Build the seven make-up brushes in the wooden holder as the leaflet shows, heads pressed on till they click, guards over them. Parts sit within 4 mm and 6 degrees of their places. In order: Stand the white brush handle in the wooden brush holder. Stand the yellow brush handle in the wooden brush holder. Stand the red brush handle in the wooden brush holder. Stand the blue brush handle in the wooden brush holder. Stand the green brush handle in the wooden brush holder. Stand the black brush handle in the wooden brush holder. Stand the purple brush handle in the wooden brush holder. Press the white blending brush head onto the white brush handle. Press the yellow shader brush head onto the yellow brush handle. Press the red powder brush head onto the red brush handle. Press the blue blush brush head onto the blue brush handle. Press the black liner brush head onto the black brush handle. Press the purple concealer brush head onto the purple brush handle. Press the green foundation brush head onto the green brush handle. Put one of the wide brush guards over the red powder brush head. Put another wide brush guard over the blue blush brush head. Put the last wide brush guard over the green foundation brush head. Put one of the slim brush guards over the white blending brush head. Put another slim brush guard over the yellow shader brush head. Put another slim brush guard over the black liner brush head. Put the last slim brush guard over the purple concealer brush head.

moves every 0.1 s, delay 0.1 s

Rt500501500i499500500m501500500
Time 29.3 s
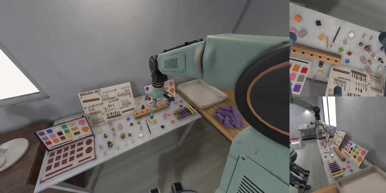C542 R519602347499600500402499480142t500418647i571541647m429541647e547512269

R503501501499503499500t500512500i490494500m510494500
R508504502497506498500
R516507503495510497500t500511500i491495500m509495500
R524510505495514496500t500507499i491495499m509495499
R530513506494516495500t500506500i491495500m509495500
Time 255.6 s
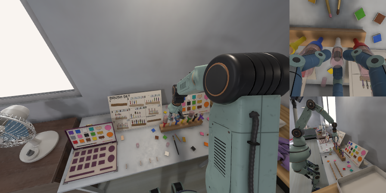C542 R555647360502600501404502529024t500478646i517509646m483510646e553525295

R499493500t500497500i505503500m496502500
R499482500
R493473496
R481471489i501501500
R469479482
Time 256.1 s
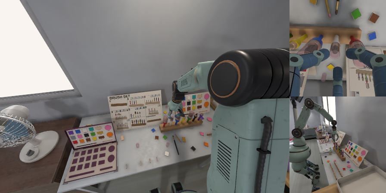C542 R552638358502600501404501529033t500476646i522512646m479512646e552522290

R461492478
R458504476
R459511477
R459515477
R459518477
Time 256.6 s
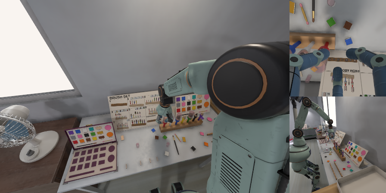C542 R528638345502600501404502529033t500475646i522512646m479512646e545518281

R461520478
R461522478
R461524478
R463525479500500502500
R464526480
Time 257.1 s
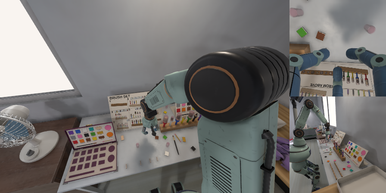C542 R507651333502600501404502530033t500475646i522512646m479512646e535521284

R465529480
R468530482
R473530484
R480528488
R489523494
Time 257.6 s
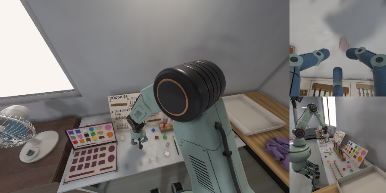C542 R491667324501600500404501530033t500475646i522512646m479512646e522529291

R496515498
hold
R500501500
hold
hold
R500507500499499501500
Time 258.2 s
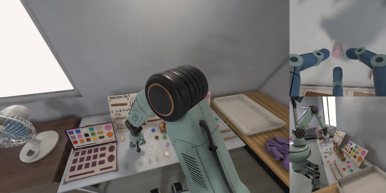C542 R490670323501600500404501530033t500475646i522512646m479512646e520532292

R500514499
R500515500
R500511500
R501506500
hold
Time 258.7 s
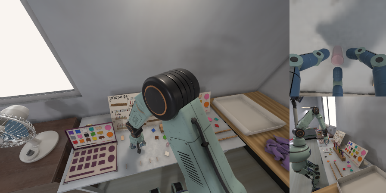C542 R490676323500600500404500529033t500475646i522512646m479512646e518535295

R500500500
Rt500504500i496498500m503498500
hold
Ri496498500
Rt500504500i496497500m503498500
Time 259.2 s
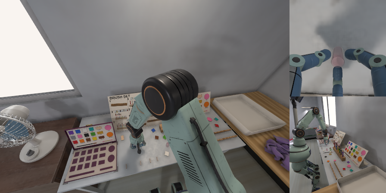C542 R490677323500600500404500529027t500479646i518511647m481511646e518536296

Rt500504500i496497500m503498500
Rt500504500i496497500
Rt500504501i495498500m503498501
Rt500499501i499500500m501500501
Rt500503498i495497497m505498498
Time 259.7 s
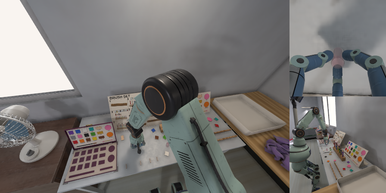C542 R490676323500600500404500529020t500483647i515509647m483509647e518536296

Rt500507496i490494494m510495495
Rt500511494i486491492m513493492
Rt500508496i489493494m510494494
Rt500506497i491495496m508496496
R500497500
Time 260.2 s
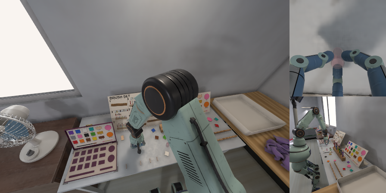C542 R490677323500600500404500529017t500484646i514508646m485508646e518536296

R500493500
R500489500
R500487500
R500487500
R500489500
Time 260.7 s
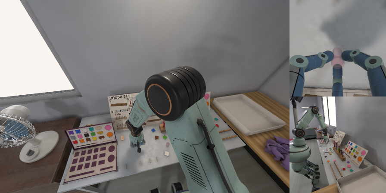C542 R490671323500600500404500529018t500483646i514508646m484509646e520532293

R500493500
hold
hold
R509490501
R520479503500501500500
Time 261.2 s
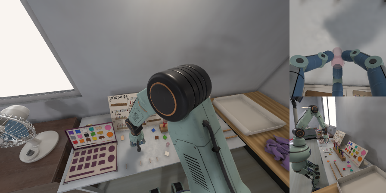C542 R492667323500600500404500529018t500483646i514508646m484509646e523530291

R532473506
R539471509
R543471511499500500500t500507497i491494495m508495496
R545473512t500508497i490493494m510494495
R545474515500501499500t500509496i488492493m511493494
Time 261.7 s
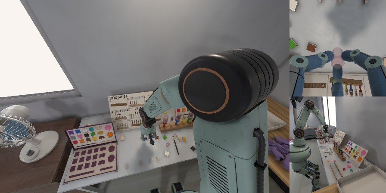C542 R510654327499600499404499530017t500483646i514508646m484508646e535521284

R545474516500501499500m512493494
R545475517
R545476519t500510496m512494494
R546477521499501499500
R545480521
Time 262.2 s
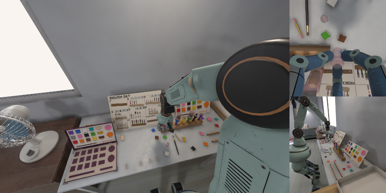C542 R534640337499600499405499530017t500483646i514507646m485508646e547515277

R546480524
R545481525
R545484526500501499500
R545487527
R544490528
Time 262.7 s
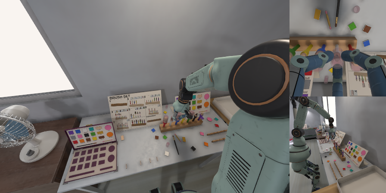C542 R559630350499600498405499532017t500484646i514507646m485508646e554516279

R543495529
R538506528500501499500
R531516524
R518521515
R507520506
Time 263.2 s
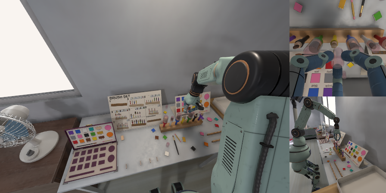C542 R580633364499600498405500533017t500484646i514507646m485508646e562525293

R501513501t500508496i490494495m509494495
Rt500507497i493495496m507495496
hold
hold
R499504500501500500500
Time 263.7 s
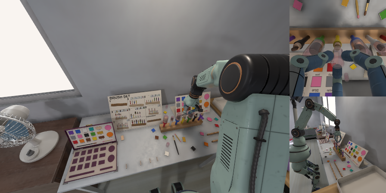C542 R581637364500600498405500533018t500483646i514508646m484508646e563526295

R499508500
R500513500501500500500
R500515501
R500514501
R500512500
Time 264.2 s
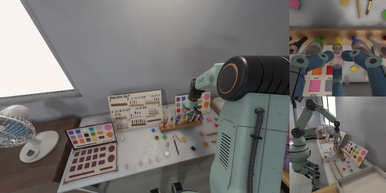C542 R581643365500600500405500533018t500483646i514508646m484508646e563528298

R500510500
R500508500
R500505500
hold
hold
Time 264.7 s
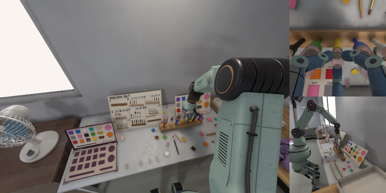C542 R581647365500600500405500533017t500483646i514508646m484508646e564529299

Rt500505497i494496497m506497497
Rt500502499i498499499m502499499
Rt500499500i501501500m499500500
Rt500497500i503502500m497501500
Rt500496500m497502500
Ri502501500
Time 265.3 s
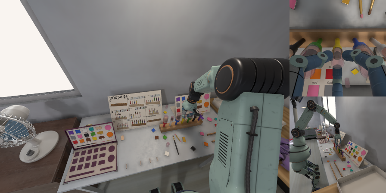C542 R581647365500600500405500533022t500481646i516509646m482509646e564529299

Ri503501500m500501500
Rt500499500i502501500m500501500
R500498500t500496500i504502500m498502500
R500486500m497502501
R498474497
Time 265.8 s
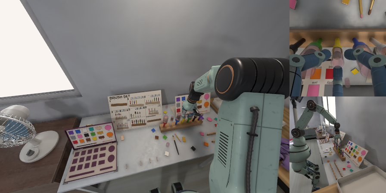C542 R581644365500600500405500533031t500476646i520511646m480512646e563528298

R489468487
R479470476i501501500
R471486466
R467505462
R466517462
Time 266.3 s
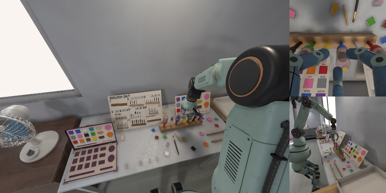C542 R571634353500600500405500533034t500475646i522512646m479512647e559520286

R468523463
R470527465
R471531466
R473535469
R475538471
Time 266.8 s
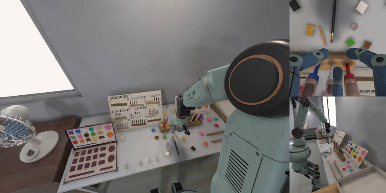C542 R554649334500600500406500533034t500475646i522512646m479512647e553516280

R480539476
R484539481
R491532490
R496523496
R499512499501500500500
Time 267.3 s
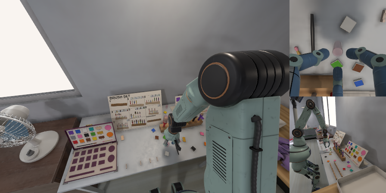C542 R545668324500600499406500533034t500475646i522512646m479512647e548523292

hold
hold
hold
R500507501500500501500
R501514503
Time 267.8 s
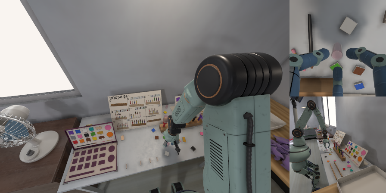C542 R545670324500600500406500533034t500475646i522512646m478512647e548525294

R501515502
R500511501
R500506500
hold
hold
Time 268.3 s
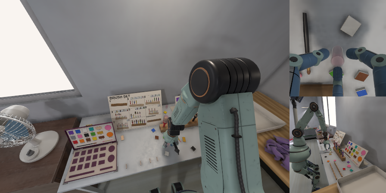C542 R545676325499600500406499533034t500475646i522512646m479512647e547530300

Rt500504500i496498500m504498500
hold
Rm504498500
Rt500504500i496498500m505497500
Rt500504500i496498500
Ri496498500m505497500
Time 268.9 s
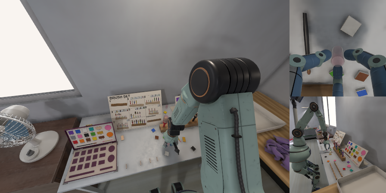C542 R545676325499600500406499533023t500480646i517510646m483510647e547530300

Rt500504500i496497500m505497500
Rt500501500i498498499m503499499
Rt500505498i493496496m507496496
Rt500509495i488493493m512493492
Rt500511495i486492493m513492492
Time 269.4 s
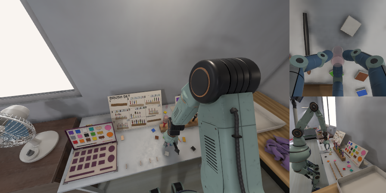C542 R545676325499600500406499533018t500482647i515509646m486508647e547530300

Rt500510495i487493493
hold
R500497500
R500494500
R500490500
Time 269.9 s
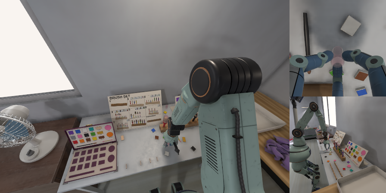C542 R545675324499600500406499533017t500483646i515509646m486507646e548529300

R500486500
R500486500
R500488500
R500493500
Ri488492493m513494493
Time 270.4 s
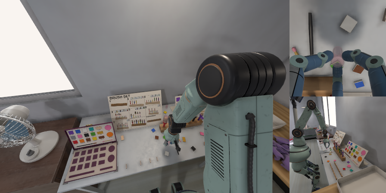C542 R545669325499600500406499533017t500483646i514509646m486507646e548524293

hold
hold
R507489505499499500500
R515477511499498500500
R523470518500497500500
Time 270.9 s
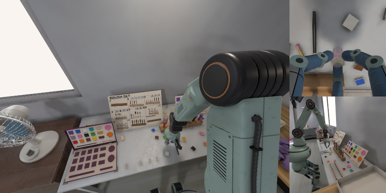C542 R547665326499600500405500532017t500483646i515508646m487508646e549523292

R530467524500497499500
R534466527499497499500
R535468527499497499500
R536469527500498499500
R537470528500498499500
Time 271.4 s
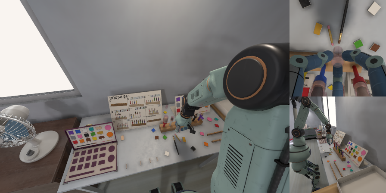C542 R564647339500600499404500526017t500483646i515508646m487508646e555518284

R538471529500497499500
R537474530500497499500
R538475530500497499500
R539477530499497499500
R541480532499497499500m512493493
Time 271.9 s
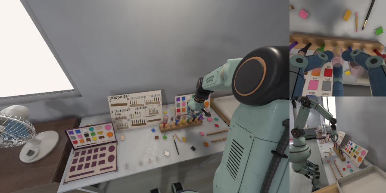C542 R585632355500600499402501521017t500483646i515508646m487508646e562520286

R541487532500497500500
R538500530500497500500
R533513525500497499500
R520521515
R507521505501499499500
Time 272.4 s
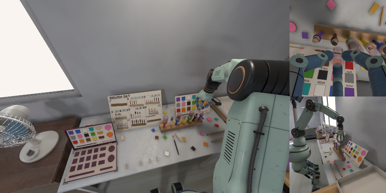C542 R605633370501600497401501516017t500483646i515508646m487507646e573532300

R500513500
R499504500
hold
hold
R500505499
R500509498501500501500
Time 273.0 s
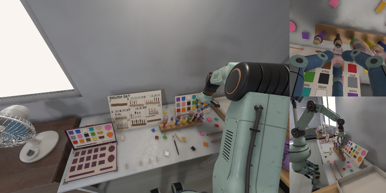C542 R606636371501600498401502515017t500483646i515508646m487507646e574533301

R501513499
R501516500
R500515500
R499513500
R500511500
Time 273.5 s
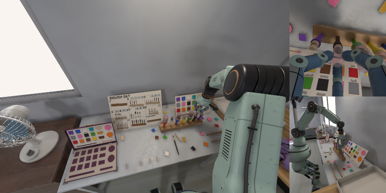C542 R606644370501600499401501515017t500483646i515508646m487507646e575535304

R500509500
hold
R500501500
hold
Rt500510495i489492494m511493494
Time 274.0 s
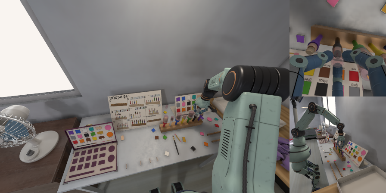C542 R606646370501600499401501515017t500483646i515508646m487507646e575536304

Rt500508497i491494496m509495496
Rt500503499i497498499m503498499
Rt500499500i501501500m499501500
Rt500497500i503502500m497502500
Rt500497500
hold
Rm497502500
Rt500499500i501501500
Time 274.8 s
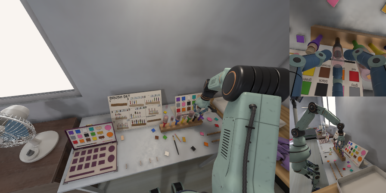C542 R606647370501600499401501515024t500479646i518510646m483509646e575536304

R500498500t500496500i504502500m495503500
R500486500501500499500
R499471499502501499500
R498458498505502498500
R497450497507503497500
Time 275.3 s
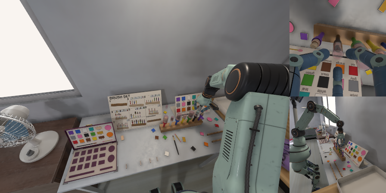C542 R606638370502600501401501516033t500475646i521512646m479512646e574533301

R495446494508505496500
R493448492509506496500
R488450491509507497500
R483453489509508498500
R473460489510510499500
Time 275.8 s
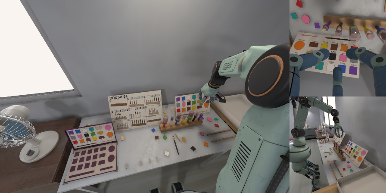C542 R601609367510598518404504528034t500475646i522513646m478512646e565518283

R464471492509513501500
R460494501506514504500
R459515513503513505500
R463530522500512506500
R469535527499510506500
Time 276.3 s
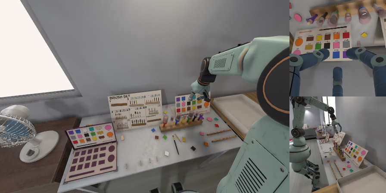C542 R582604368511596527413496550034t500475646i522512646m478512646e557512271

R475537530499508505500
R479538532499508504500
R481540534499508503500
R483540535500507503500
R485539535501507503500
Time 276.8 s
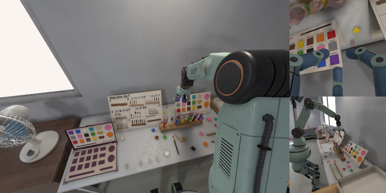C542 R568627387508597522424491564034t500475646i522512646m478512646e556526295

R487539535502508502500
R488539535502508502500
R489540535503507502500
R491541535504507502500
R492541534504507502500
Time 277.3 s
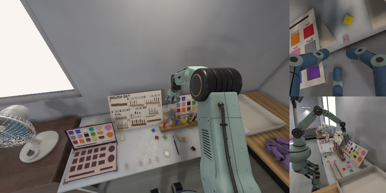C542 R561646404508597523433487573034t500475646i522512646m478512646e555541311

R494542531503508502500
R496539525503507502500
R498533516502505502500
R500523507502504501500
R501513502
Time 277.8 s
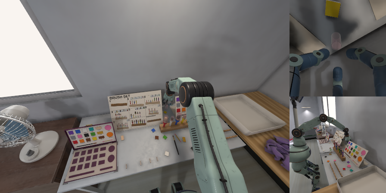C542 R559666416507596526444483581034t500475646i522512646m478512646e554561324

R500505501
hold
hold
R501506498
R501512497499500500500
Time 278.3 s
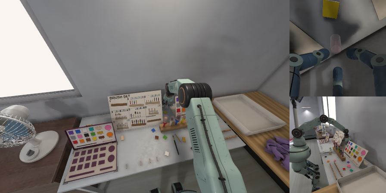C542 R559670417508596527444482581034t500475646i522512646m478512646e554563326

R501514498
R500512500
R500511500
R500508500
hold
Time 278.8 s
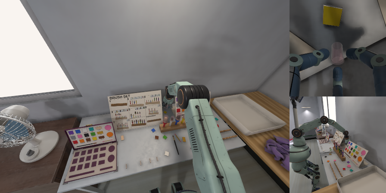C542 R559676416508596526445482581034t500475646i522512646m478512646e554567327

R500501500
Rt500504500i496498500m504498500
hold
Rm504498500
Rt500504500i496498500m504498500
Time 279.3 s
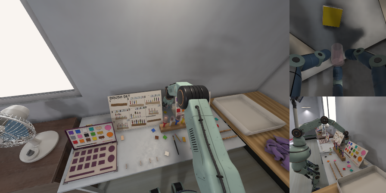C542 R559676416508596526445482581027t500478646i519511646m481511646e554567327

Rt500504500i496498500m504498500
Rt500504500i496498500m504498500
Rt500504500i496497500m504497500
Rt500502499i497498498m504498498
Rt500506497i491495495m509495495
